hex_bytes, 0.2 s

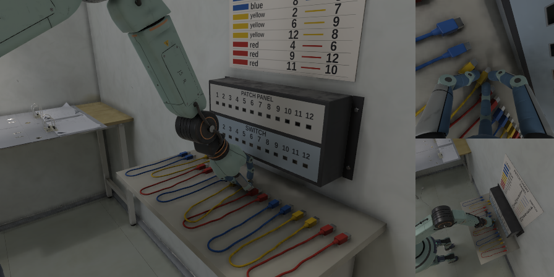R 93 390 743, 49 77 41, 85 -32 -41, 17, tips 0 -19 146, 14 8 146, -12 10 145. Base. Camera 414, -1 34 94, 100 3 0

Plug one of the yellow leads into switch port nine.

800800800800800800CEB8008008008008008007D8807807800800800
